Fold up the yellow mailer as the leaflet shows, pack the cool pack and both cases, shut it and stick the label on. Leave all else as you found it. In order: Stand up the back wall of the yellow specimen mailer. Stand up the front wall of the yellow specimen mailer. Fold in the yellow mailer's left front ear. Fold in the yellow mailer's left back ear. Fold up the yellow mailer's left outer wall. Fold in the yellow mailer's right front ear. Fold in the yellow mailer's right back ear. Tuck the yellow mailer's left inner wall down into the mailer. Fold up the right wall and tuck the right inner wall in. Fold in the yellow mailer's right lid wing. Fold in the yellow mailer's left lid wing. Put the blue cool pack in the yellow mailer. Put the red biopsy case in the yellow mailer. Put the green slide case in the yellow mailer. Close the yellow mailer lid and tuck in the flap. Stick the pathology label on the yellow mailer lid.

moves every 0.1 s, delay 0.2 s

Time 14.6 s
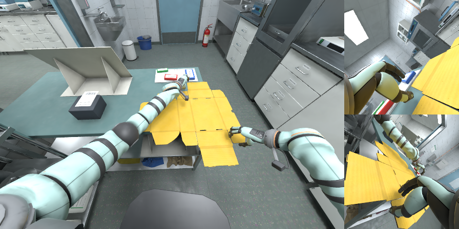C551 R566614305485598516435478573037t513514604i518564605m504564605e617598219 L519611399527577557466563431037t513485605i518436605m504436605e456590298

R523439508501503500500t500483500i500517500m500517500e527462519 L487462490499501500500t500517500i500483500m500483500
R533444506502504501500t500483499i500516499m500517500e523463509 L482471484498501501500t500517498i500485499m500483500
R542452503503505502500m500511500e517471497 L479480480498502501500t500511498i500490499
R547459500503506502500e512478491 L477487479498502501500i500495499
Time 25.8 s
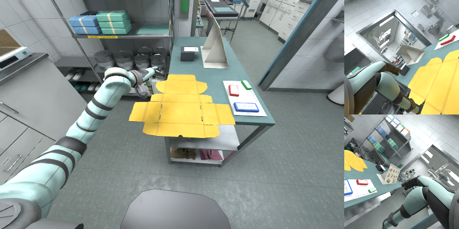C551 R660536318487591540471458586081t513489603i518589604m503590605e631546241 L479583364526587543455550426081t513510603i518411604m503410605e408595288

hold
hold
hold
hold
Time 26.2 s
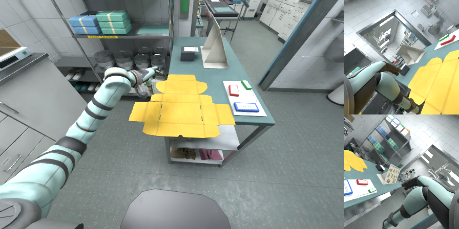C551 R660536318487591540471458586081t513489603i518589604m503590605e631546241 L479583364526587543455550426081t513510603i518411604m503410605e408595288

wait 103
R494500499 L498499500499500499500
R473509503499497498500 L494499503491497493500
R449520506498494496500 L489500506482495487500
R438525506497493496500 L487500507478494484500
R436526506497493496500 L487501507478494483500
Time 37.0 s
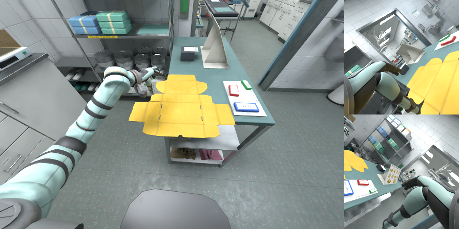C551 R655538319487591539469459586081t513489603i518589604m503590605e631550239 L478583365529588538458548423081t513510603i518411604m503410605e408595289

R436526507497493496500 L487501507478494483500
R437526507497493496500e496522504 L487501507478494484500
R437526507497493496500 L487502507478494484500
R437525507497492497500 L487502507478494484500
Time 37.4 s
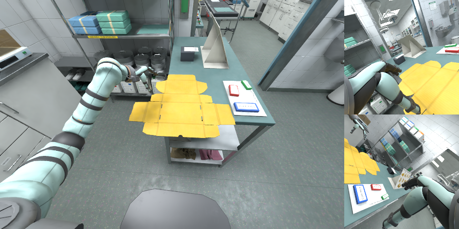C551 R629550323491594534459465584081t513489603i518589604m503590605e632561233 L474584367549586512475527407081t513510603i518411604m503410605e408591291

R437525506497492496500 L487502507478494484500
R437526506498493496500e493512518 L487503507478494484500
R437526507498493496500e491513524 L487503506478494483500
R437525507497493497500e488511530 L488503506479494483500
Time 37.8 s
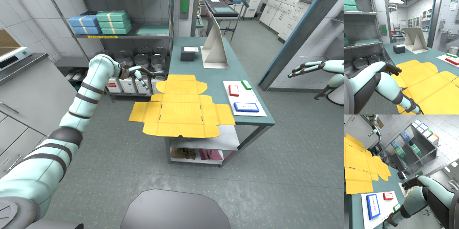C551 R602562326494596529448472581081t513489603i518589604m503590605e630567237 L469585370569572489487498401081t513510603i518411604m503410605e407588293

R437525507497493496500e485512533 L488503506479494484500
R437525507498493496500e480513537 L488503506478494484500
R437525507498492496500e476515539 L489504505478494484500
R437525507497492496500e471515541 L489504505478494484500
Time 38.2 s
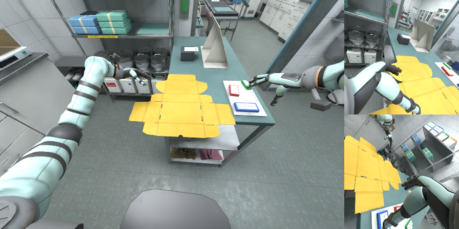C551 R576574329498597524439480576081t513489603i518589604m503590605e626572248 L465586373586546476491468406081t513510603i518411604m503410605e407586294

R437525507497493496500e466516540 L489504504478494484500
R437526507498493496500e461516538 L489503504478494484500
R437526507498493496500e458515536 L490503504478494484500
R438526507497493496500e454514534 L491503504479494484500
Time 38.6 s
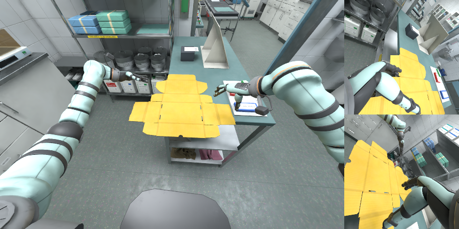C551 R549586333502598520430487570081t513489603i518589604m503590605e614578265 L460587375596514474487440421081t513510603i518411604m503410605e409585295

R439528507498493496500e452514529 L490503503479494484500
R443531506498494496500e453514521 L490503503478494485500
R458539503499496497500e463519508 L491503503478495484500
R476542501500497498500e477523496 L492502502478495484500
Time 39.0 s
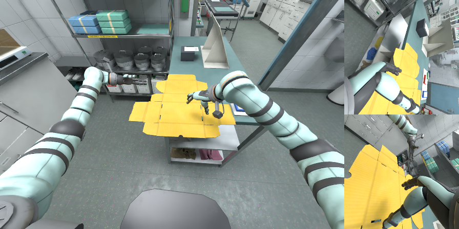C552 R523598336506599516422495563081t513489603i518589604m503590605e595584279 L456588378597482483476422443081t513510603i518411604m503410605e410584296

R491528500 L493503502478494484500
R498509499 L494502502480494485500
L496500500488497491500
hold
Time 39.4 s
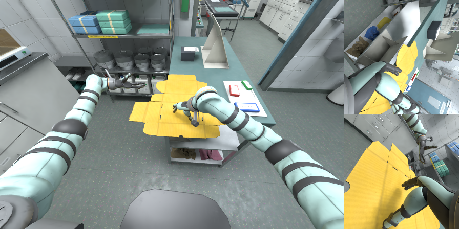C551 R511614338509599515419499559081t513489603i518589604m503590605e585591280 L452590381590456502459414469081t513510603i518411604m503410605e412584297

hold
hold
hold
R502499499
R503499499 L503497497
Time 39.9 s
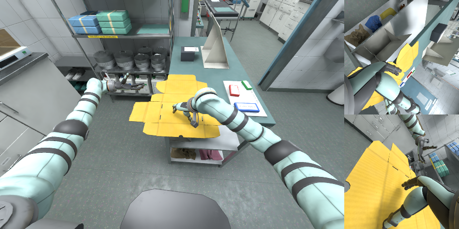C551 R510614338509598515419498559081t513489603i518589604m503590605e584592280 L450590382586450509453415477081t513510603i518411604m503410605e413584297

R503498499 L504497497
L503497497
hold
hold
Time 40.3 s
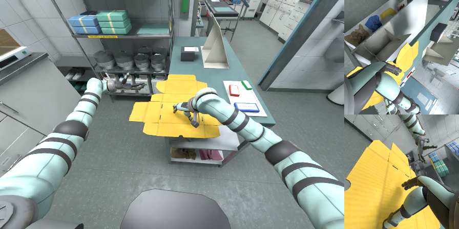C551 R511614338509598515419498559081t513489603i518589604m503590605e585592279 L451590381586450509453415477081t513510603i518411604m503410605e412585297

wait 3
Lt509492501
Lt521477500
Lt520466500
Lt515463496
